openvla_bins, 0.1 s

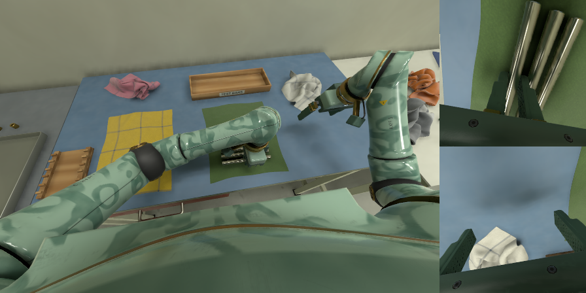R 346 -115 521, -4 23 97, -98 16 -7, 110. L 98 47 528, 0 47 88, -16 -87 47, 15. Base. Camera 1365, 0 -47 -88

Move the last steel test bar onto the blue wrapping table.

128 128 128 128 128 128 255 128 128 128 128 128 128 22 128 128 128
